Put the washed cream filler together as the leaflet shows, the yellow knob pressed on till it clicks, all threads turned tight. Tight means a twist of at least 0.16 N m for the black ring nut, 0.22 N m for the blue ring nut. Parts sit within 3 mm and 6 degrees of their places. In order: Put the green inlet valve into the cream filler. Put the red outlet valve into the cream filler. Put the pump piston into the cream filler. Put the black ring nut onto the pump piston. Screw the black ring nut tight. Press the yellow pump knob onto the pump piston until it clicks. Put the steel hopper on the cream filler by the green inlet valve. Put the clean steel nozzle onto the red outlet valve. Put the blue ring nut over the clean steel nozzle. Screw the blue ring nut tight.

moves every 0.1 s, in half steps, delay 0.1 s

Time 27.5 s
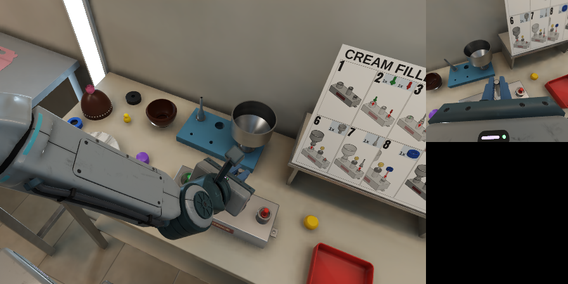C554 R526638332550559564579500439011e434542291

R500538497
R500524497e505524539
R500520500
R500510500
hold
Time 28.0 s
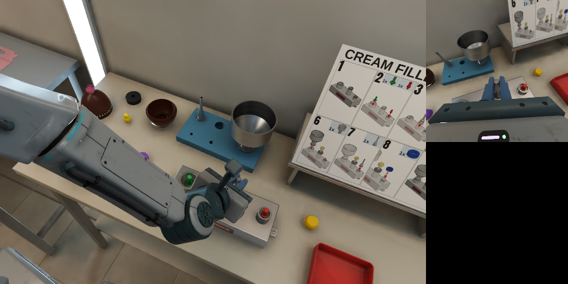C554 R526645332550559564579500439011e436547301

hold
R500502500
R500504500
hold
hold
hold
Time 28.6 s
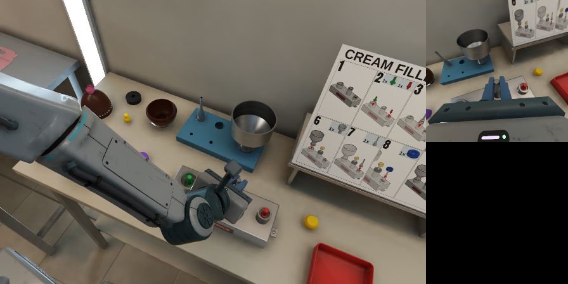C554 R526646332550559564579500439011e436548301

R500502497
R499506499
R499510499
R499510499
R499508499
hold
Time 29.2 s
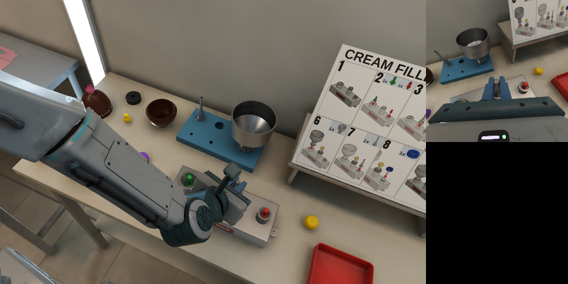C554 R526648332550558564579500439011e437549303

R500500500
hold
hold
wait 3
R500500500500500500525
hold
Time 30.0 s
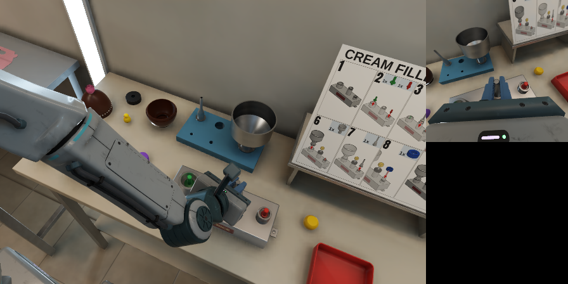C554 R526648332550558564579500439015e437549303

hold
hold
hold
R495490493
R491480486
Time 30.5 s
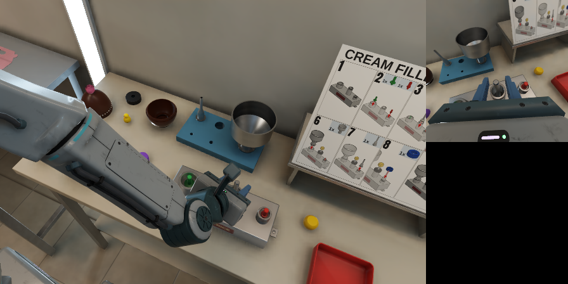C554 R525646332550558564579500439036e436548302

R475462480500498500500
R459450480499494501504
R439452499499490501500
R425464527496486502506
R418482555494484500500e471476428
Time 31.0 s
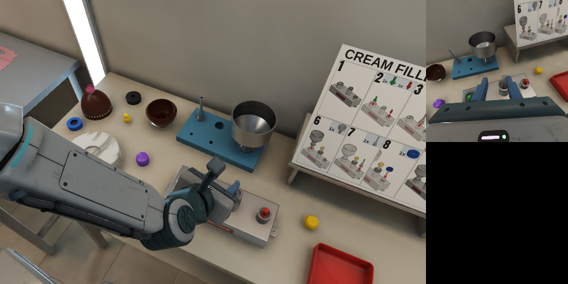C554 R513636331545559566583499444043e429536279

R419496570494482500504e472492472
R421508579496480502500e472504510
R427512585496480502504e473510533
R430518587496478502500e471516547
R433522587496476502505
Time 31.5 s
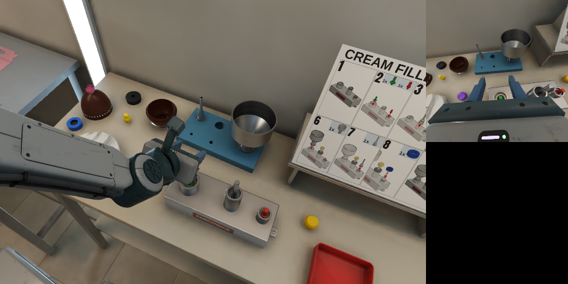C554 R493638352533563571591498459051e421537281

R434524589496476502500
R437526588496476502504
R438528590494476500500
R440530588494476500505
R440532588496476502500e482538562
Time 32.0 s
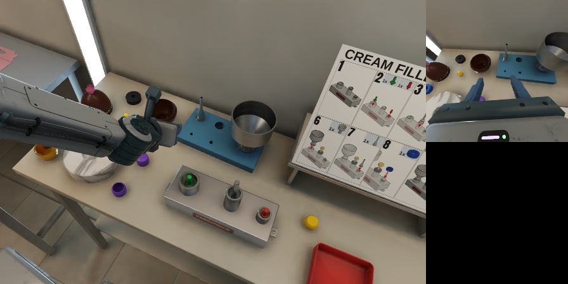C554 R477645377517567573598497480065e416545296

R441534587496476502504e482542562
R442534588496476502500e488544559
R442534588496476502504e492546557
R444538587496476502500e492548557
R444540587494478500504e493552556
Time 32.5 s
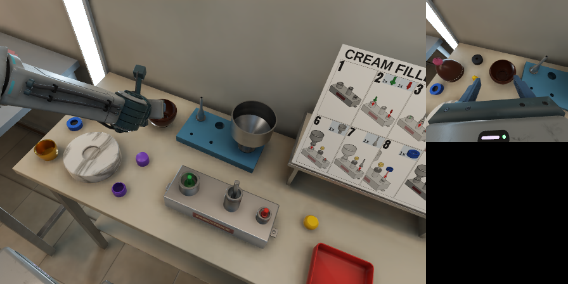C554 R461656402498571571600498504078e413557312

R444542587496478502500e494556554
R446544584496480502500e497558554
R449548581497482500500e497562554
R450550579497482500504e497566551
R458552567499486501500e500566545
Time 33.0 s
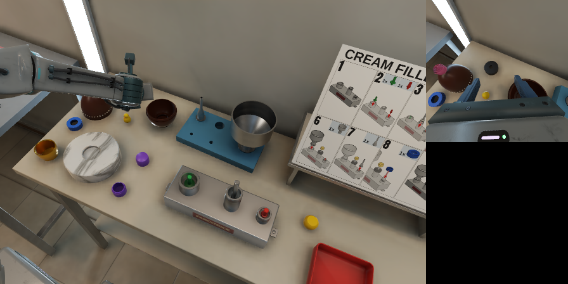C554 R448667422487573567598499520081e412573326

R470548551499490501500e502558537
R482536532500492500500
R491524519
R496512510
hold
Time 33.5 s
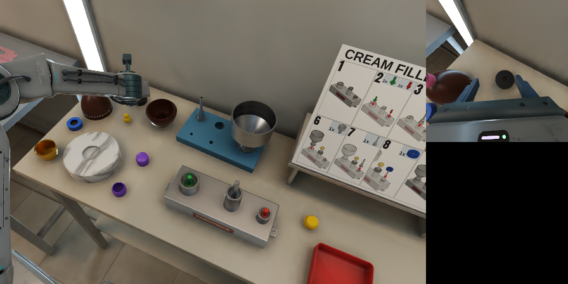C554 R443676431482574565597500526081e413583332

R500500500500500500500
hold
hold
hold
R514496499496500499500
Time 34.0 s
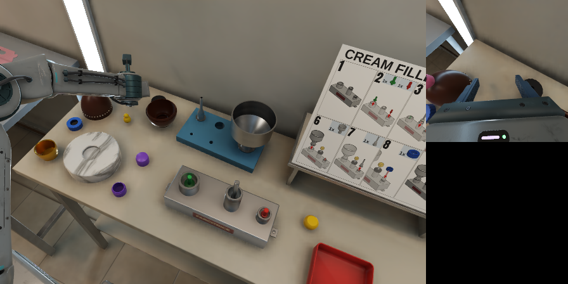C554 R443676431482574565597500526081e413583332

R528494501491500498500
R548488503483500495500
R565488502474500493500
R574496502467500492500e525546526
R572510500465500491500e530562530
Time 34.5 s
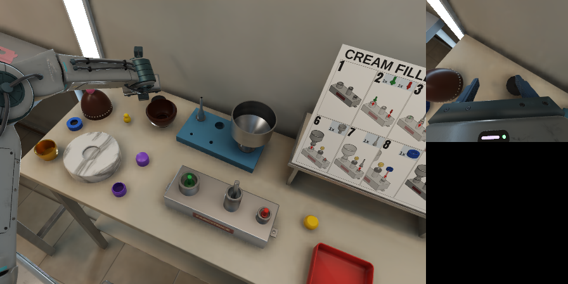C554 R457674431486585550597500526081e418588336

R554526500470500492500e531564528
R534538501478500494500e528558523
R516540503488500495500e518546519
R505538507e511532512
R499528507500500500500e503522505
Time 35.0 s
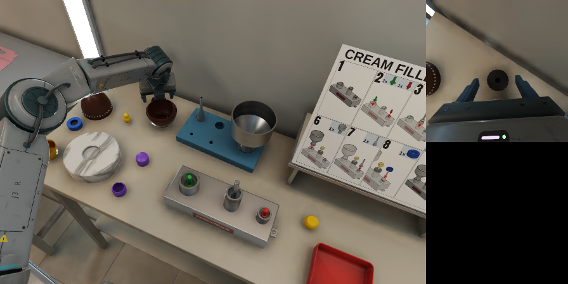C554 R465683432491593534597500526081e424602341

R499520504
R497512503
hold
R500500500
hold
R500500500500500500460
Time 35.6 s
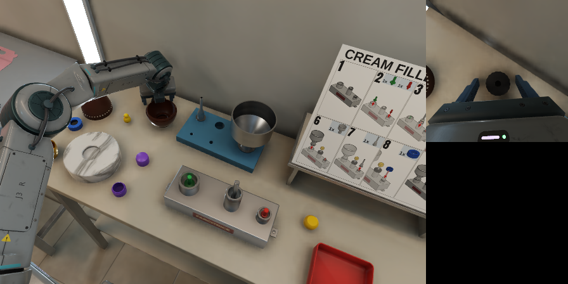C554 R465686432490593535597500526081e424604342

R500498500500500500460
R500498500500500500460
R500498500500500500490
R500500500500500500490
R500500500500500500490
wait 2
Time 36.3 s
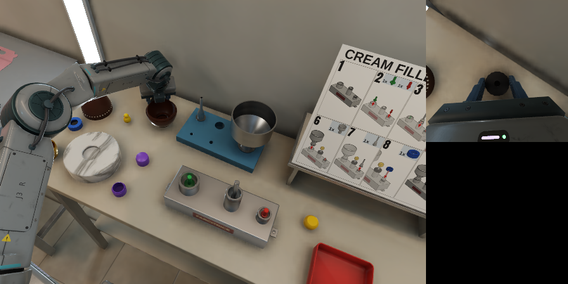C554 R465686433490593535597500526053e424604342

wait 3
R500486500500498500500
R500468500
R497440503500496500500
R496420502500494500500
R505412488500492500500
R517416469500490500500
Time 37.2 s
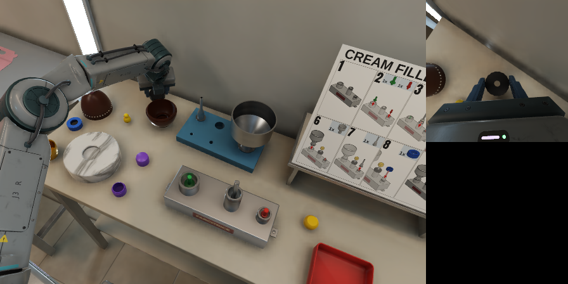C554 R464672433489593534596500529053e425596339

R528426447500488500500e496438475
R537434431500488500500
R543440423499488501500
R547442418497488500500
R548446417499486499500
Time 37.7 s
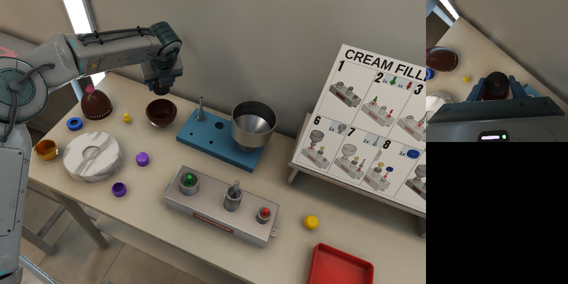C554 R473654417486593533592500539053e425578331

R547446418500486500500
R548448417499486501500
R551450417499486501500e519456466
R551452417499484499500
R549452418499484499500
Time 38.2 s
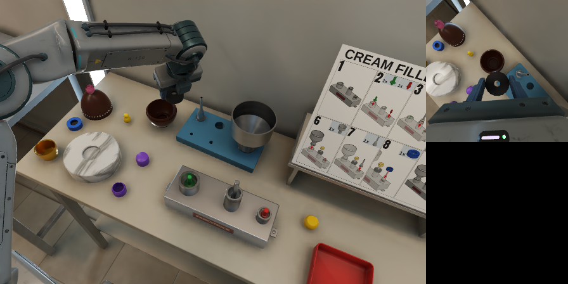C554 R485640394481593531586500550053e430564320

R554456416500486500500
R555458415499486501500
R553462414499486501500
R555468412500488500500
R556476411500488500500e530482473
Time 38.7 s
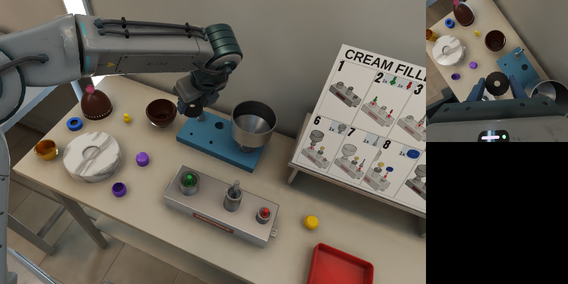C554 R498629372478593528579500561053e438554310

R559484410499488499500e530488479
R559496410499488499500e536492481
R559506410500490500500e540494482
R556520411500490500500
R552532418500490500500
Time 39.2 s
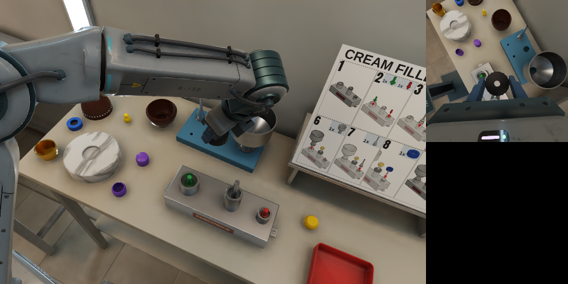C554 R515629345475593526572500570053e447552305

R543536431
R535534446499496499500
R523524462499496499500
R513516477
R507508490
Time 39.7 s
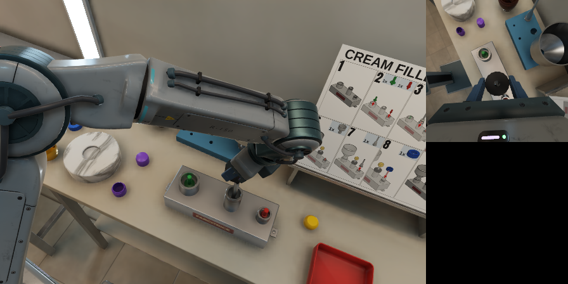C554 R522636332474593524568500573053e455554304

hold
hold
hold
R498502493
R497508489501500501500
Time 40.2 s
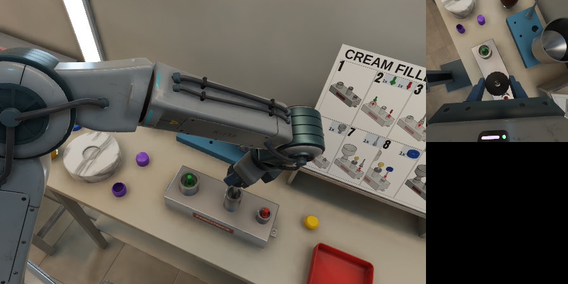C554 R522637331474593524568500573053e455554304

R498514490
R501520496
R501526501
R500532500
R499544499e508518521
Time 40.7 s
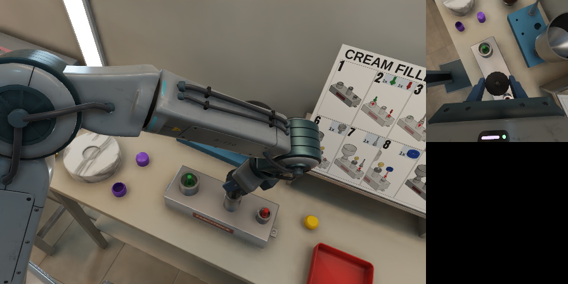C554 R522644330473593525568500573053e457555305

R500554500
R500550500
R500538500
R500526497
R500520500
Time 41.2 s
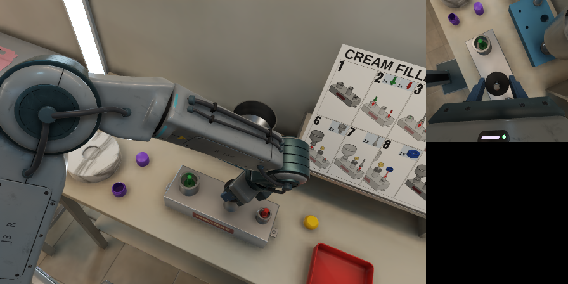C554 R522654330473593525568500573053e459560309

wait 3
R499504499
R499506499
hold
hold
R499508499499510501500
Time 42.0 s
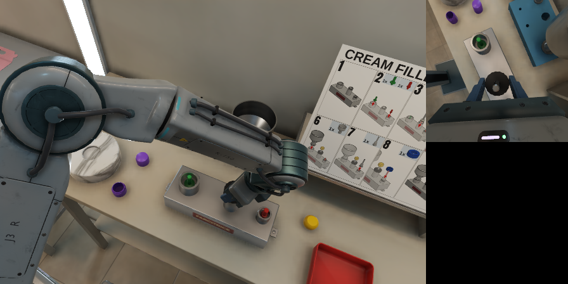C554 R523655330473593525568500573053e460560309

R499508499499522501500
R500508500497540500500
R500508500497556500500
R500506500499564501500e465490503
R500506500499566501500
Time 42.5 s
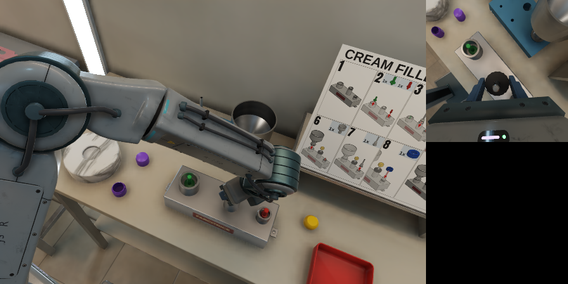C554 R523655331485593534591500542053e455558309

R500506500497568500500
R500506500499568501500
R500506500499568501500
R500506500499568501500e454502515
R499506499499568501500
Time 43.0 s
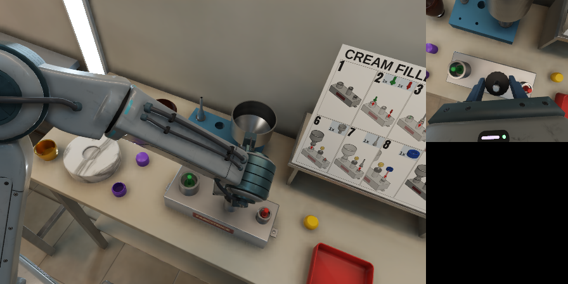C554 R524655331507593536598500482053e444555310

R499506499499566501500
R499506499499560501500
R499506499499554501500e460518526
R499506499499540501500
R499506499499526501500
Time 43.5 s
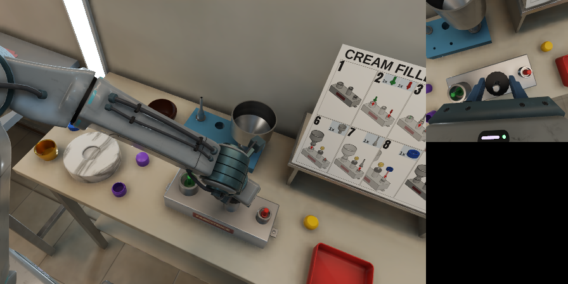C554 R525655331524593529578500437053e433558315

hold
hold
hold
R500500500500500500500
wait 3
R500500500500500500515
hold
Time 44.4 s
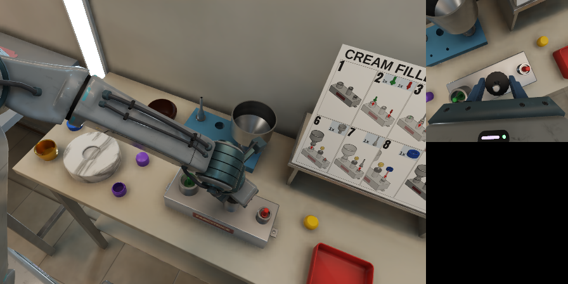C554 R525655331525593528575500433054e432558315

hold
hold
R500500500499496501500
R497504500499482501500
R494506500497462503500
R494504500495434503500
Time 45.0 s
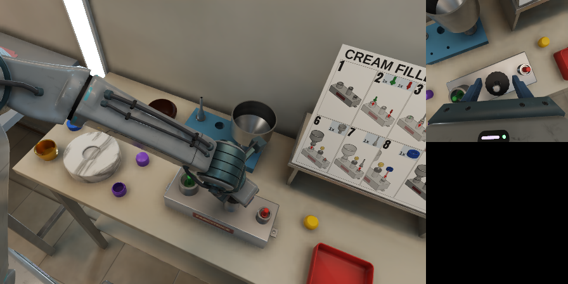C554 R524656331520593529583500444068e435557314

R497502500490410505500e557498487
R497502500483396504500
R496504499480392501500
R497504497477392496500e532516510
R500504494477392490500
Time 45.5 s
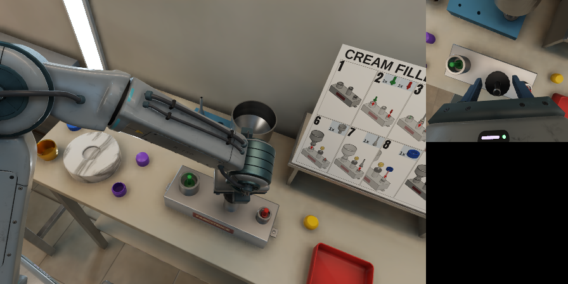C554 R523657330494598520595499531068e448559313

R500504497479390487500
R500502497484390485500
R503500497489390485500e493492493
R501500499494390486500
R500502500497388492500
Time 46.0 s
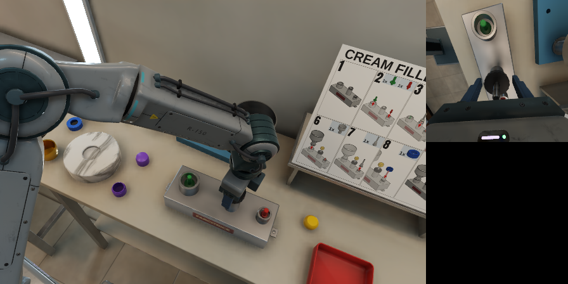C554 R524657330497600501534500594068e448558312

R501500499500388497500
R501500499501388499500
R500500500503388500500e520482472
R499500501500388500500
R500500500500388500500
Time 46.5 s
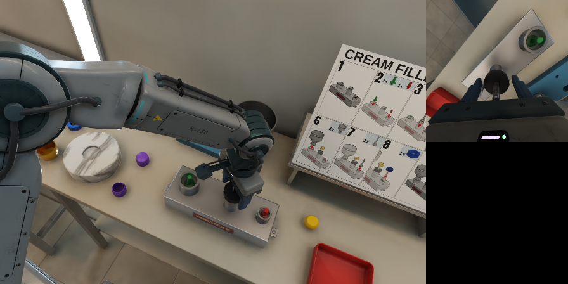C554 R524657330500600500437500578068e453553304

R500500500500388500500
R500498500500388500500
R499500501500386500500
R500500500501386501500
R500500497501388501500e517494478
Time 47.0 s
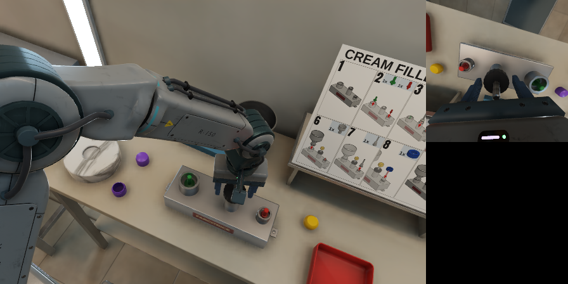C554 R524657330500600499401500486068e459550296

R500498500501390499500
R499500501501390499500
R500500500500396500500
R501500499500410500500
R500500500500430500500
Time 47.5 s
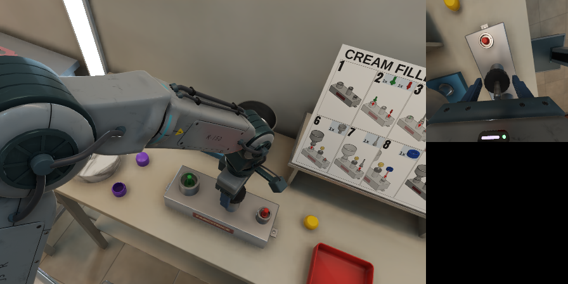C554 R524657330500600500456500410068e463548290

R499500501501454501500
R500500500501474501460
R500500500500488500460
R500498500500496500460
R500498503501500499490
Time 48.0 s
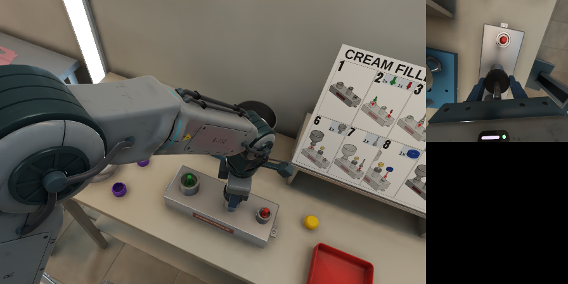C554 R524657329500600500486500401053e465548288

R500498503501506499490
R500498503500520500490
R500498503500542500500
R500498503500572500500e483502519
R500500503500596500500
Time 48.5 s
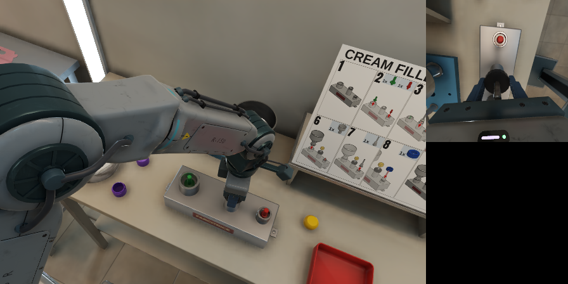C554 R524657329500600500466500406052e463548290

R500500503500610500500
R500500500500618500500
R500500500499620499500
R500500500497618500500
R499500501499616501500e475512534
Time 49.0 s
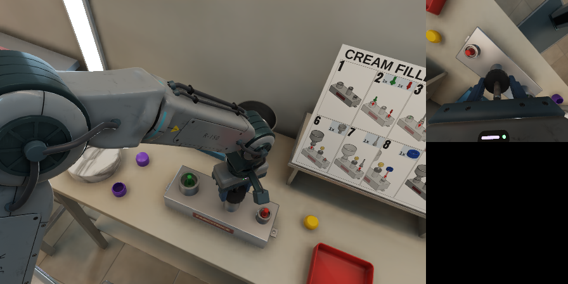C554 R524658330500600500402500479052e458550296

R497500500499616501500
R497500500499616501500
R497500500499616501500
R497500500499616501500
R497500500499616501500e475520537
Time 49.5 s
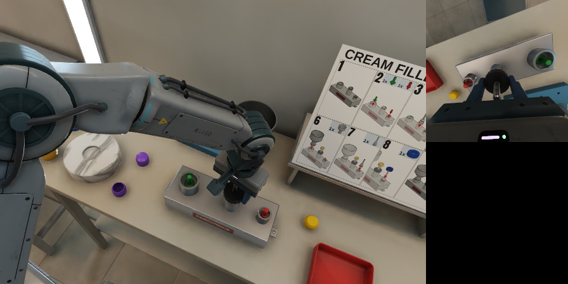C554 R524658330500600500434500575052e453553304

R497500500499618501500
R497498500499618501500
R496498502499616501500
R496498502499616501500e477528538
R497498503499616501500
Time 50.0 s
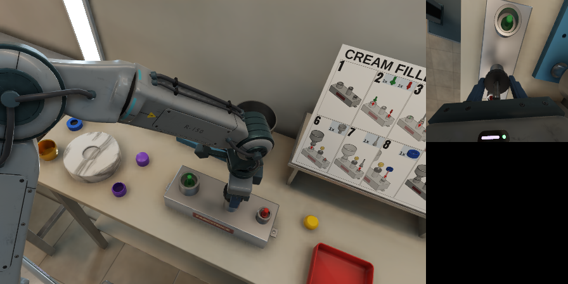C554 R524658329500600500544500590052e446559314

R497498503499616501500
R497498503500616503500e481534536
R499498504501616501500
R499498504500616500500
R500498503500616500500
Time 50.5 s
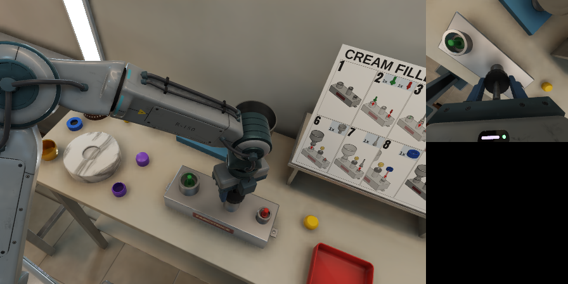C554 R524658329500600500599500517052e441568323

R500498503501616501500e485542532
R502498504501616501500
R502498504501616501500
R502498504501610501500
R503498503501594501500e494534522
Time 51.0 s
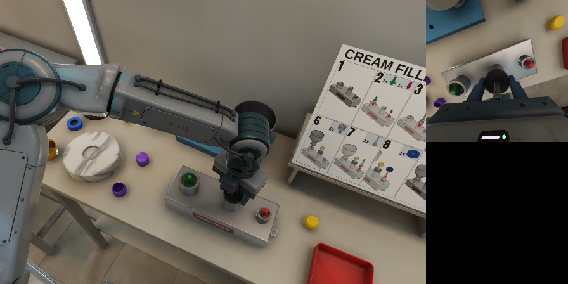C554 R523658329500600500556500417052e437578330

R503498503500574500500
R503498503500550500500
R503498503501530501500
hold
hold
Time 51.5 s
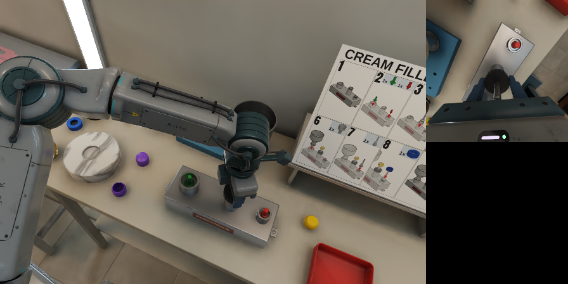C554 R523658330500600500517500402052e436582333

R500500500500500500500
hold
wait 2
R500500500500500500516
hold
hold
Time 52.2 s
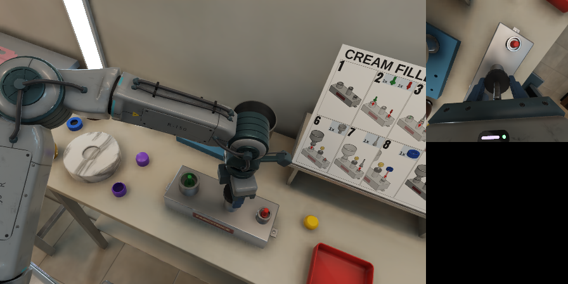C554 R523658330500600500517500401069e436582333

hold
hold
R503500500500490500500
R504498501500476500500
R501498501501450501500
R500498500500422500500
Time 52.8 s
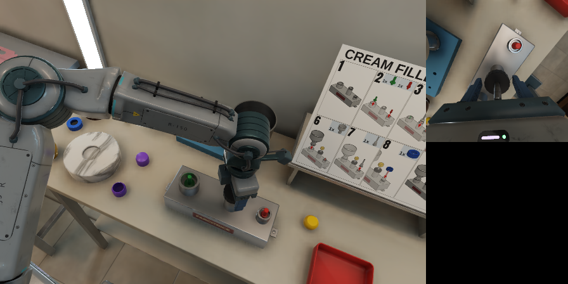C554 R524658330500600500529500404068e437580332

R500500500500400500500e507468480
R499500501500388500500
R497500500500384500500e510462474
R499498499501384499500
R499500499501386501500
